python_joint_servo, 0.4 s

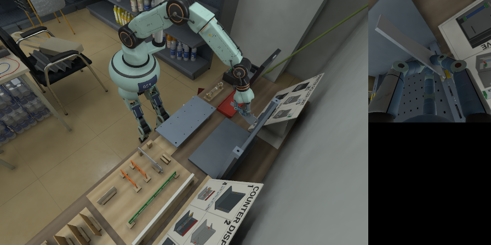R joints -18 42 75 -9 32 -12, 659 204 158, 40 7 -92, 73 58 36, 0, tips 0 -6 145, 9 3 146, -4 2 146. Torso joints 276. Base. Camera 872 -450 898, -40 41 -82, 65 75 5
arm.servo_j([-0.312, 0.726, 1.317, -0.165, 0.562, -0.208])
arm.gripper.move(0.000)
arm.move_thumb(0.000, -0.006, 0.145)
arm.move_index(0.009, 0.003, 0.146)
arm.move_middle(-0.004, 0.002, 0.146)
torso.move(0.276)
base.move(0.000, 0.000, 0.000)

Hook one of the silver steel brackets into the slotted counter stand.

arm.servo_j([-0.308, 0.736, 1.292, -0.150, 0.579, -0.217])
arm.gripper.move(0.034)
arm.move_thumb(0.000, 0.018, 0.128)
arm.move_index(-0.023, -0.013, 0.119)
arm.move_middle(0.027, -0.015, 0.116)
